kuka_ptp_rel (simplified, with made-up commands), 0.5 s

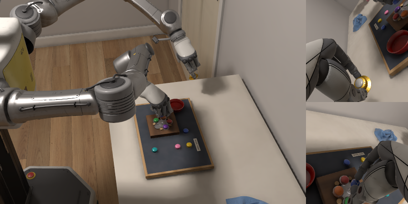R joints 96 26 -88 95 -120 96 -49, 600 20 80, 14 5 -99, 77 -63 8, 4, tips 17 36 123, 18 65 124, 7 47 69, -11 45 61. L joints 79 69 -99 87 -22 22 85, 722 224 106, 38 -11 -92, -27 94 -23, 12, tips 15 -30 134, 17 -67 136, 7 -48 68, -11 -46 60. Torso joints 635. Base. Camera 607 -1011 1082, -3 74 -68, 100 2 -2

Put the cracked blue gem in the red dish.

R: PTP_REL {A1 -0.78, A2 -4.73, A3 1.38, A4 -10.91, A5 -3.60, A6 -13.52, A7 -11.20}
R: GRIP(0.0)
R: SET_ring({ring_x 0.0, ring_y 0.6, ring_z -1.0})
L: GRIP(0.0)
